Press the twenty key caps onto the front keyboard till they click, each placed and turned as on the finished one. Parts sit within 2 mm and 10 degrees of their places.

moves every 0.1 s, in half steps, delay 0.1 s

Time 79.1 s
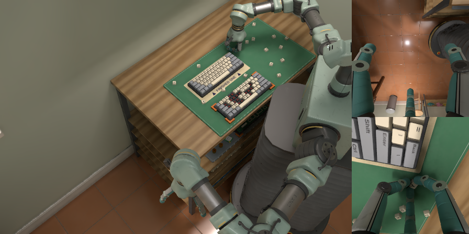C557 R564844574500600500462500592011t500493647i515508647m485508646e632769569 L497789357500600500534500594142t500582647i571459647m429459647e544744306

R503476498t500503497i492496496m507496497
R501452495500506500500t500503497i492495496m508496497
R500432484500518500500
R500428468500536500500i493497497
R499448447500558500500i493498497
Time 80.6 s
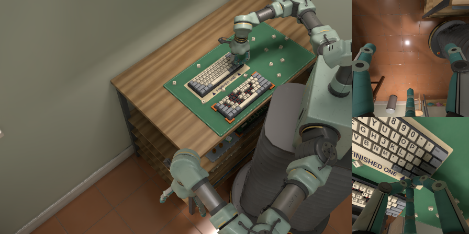C557 R562832539500600500584500554008t500494645i513507646m486507646e625773568 L497789357500600500534500594142t500582647i571459647m429459647e544744306

R499498415500598500500
R499498415500598500500m507497497
R500496417500598500500e444548475
R500498417499598498500
R498500418499596498500
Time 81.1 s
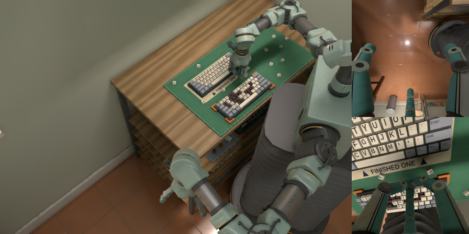C557 R562832520500600500599500484008t500494645i513507646m486507646e614782564 L497789357500600500534500594142t500582647i571459647m429459647e544744306

R499506422500592500500e441536470
R498512429500584500500e444522472
R500514444500564500500e457514479
R501514462500544500500e470510485
R502510480500524500500e483504491
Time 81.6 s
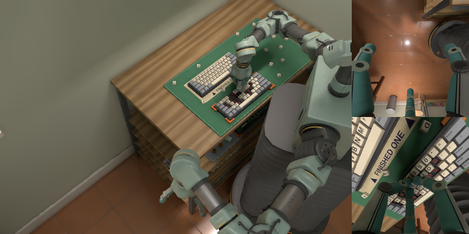C557 R561834505500600500571500430008t500494645i513507646m486507646e604788558 L497789357500600500534500594142t500582647i571459647m429459647e544744306

Rm508498496e494502497
hold
hold
hold
R502502503500502500500
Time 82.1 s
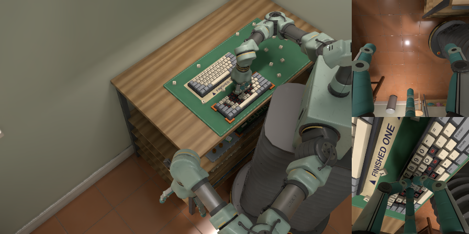C557 R561836503500600500566500425008t500494645i513506646m486507646e603788558 L497789357500600500534500594142t500582647i571459647m429459647e544744306

R502506503500504500500
R504508502
R504506502
R503504501500502500500
hold
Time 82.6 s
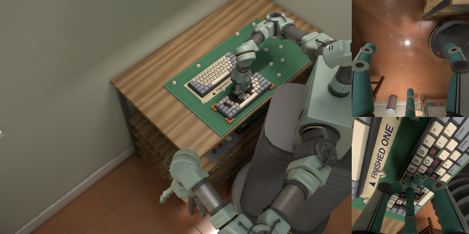C557 R561837503500600500565500424008t500494645i513506646m486507646e604789558 L497789357500600500534500594142t500582647i571459647m429459647e544744306

hold
hold
Rt500501500i494499498m505498498
Ri498500499m502499499
Rt500499500i501500500m499500500
